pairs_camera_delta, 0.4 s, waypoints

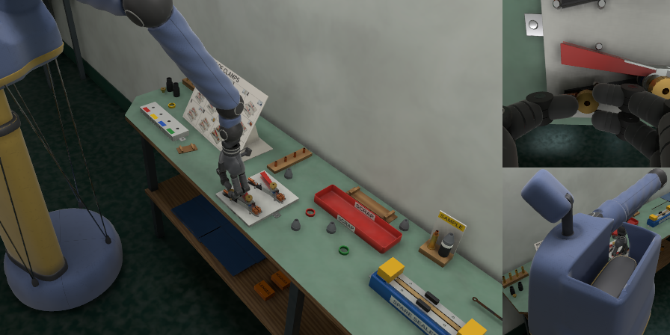R -70 85 1685, -2 78 63, 59 51 -62, 13, tips 0 -20 159, 15 16 161, -15 17 160. Base. Camera 1163, 2 -78 -63

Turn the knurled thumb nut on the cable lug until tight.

position x=+0 y=+1 z=+1 rotation rx=-0.1 ry=+2.7 rz=+2.4 grip=-13 thumb thumb_x=+0 thumb_y=+4 thumb_z=-2 index index_x=+0 index_y=-3 index_z=-4 middle middle_x=+0 middle_y=-4 middle_z=-1 | base forward=+0 left=+0 turn_left=+0.0
